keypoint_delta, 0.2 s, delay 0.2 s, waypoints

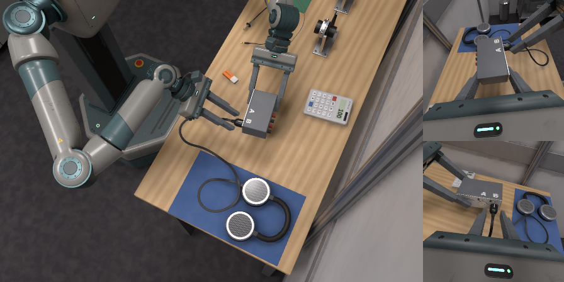R -21 1084 513, 73 64 -24, -32 0 -95, 39. L 77 1097 572, -23 68 -69, -95 0 32, 75. Camera 1213, -7 92 38, 100 8 0

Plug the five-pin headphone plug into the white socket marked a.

R512509496499501500499501500 L500499500509499497490499503
